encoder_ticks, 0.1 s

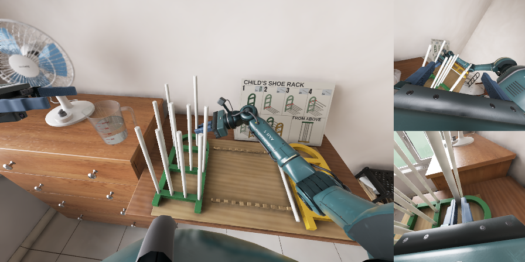R joints 37 25 -25 73 -90 66 -66, 587 -111 148, 29 85 -44, 95 -31 2, 10. L joints 37 39 1 93 -57 89 -33, 463 224 410, 6 -100 -7, -95 -8 29, 110. Torso joints 487. Base. Camera 111 -15 581, 73 -14 -67, -19 -98 0
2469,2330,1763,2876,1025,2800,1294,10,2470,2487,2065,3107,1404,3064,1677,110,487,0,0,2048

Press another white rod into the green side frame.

2465,2312,1762,2865,1023,2778,1306,0,2470,2487,2065,3108,1404,3064,1677,110,487,0,0,2048
